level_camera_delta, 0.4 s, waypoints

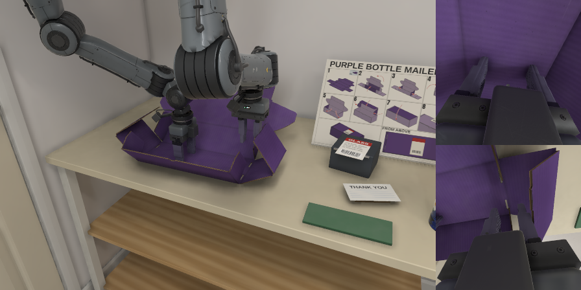R 79 450 871, 0 100 0, 91 0 -42, 32. L -124 552 962, 0 100 0, -42 0 -91, 67. Base. Camera 567, -2 47 88, 100 3 0

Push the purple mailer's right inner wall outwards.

R557507474500500500500 L497506503500499501501 B500500500
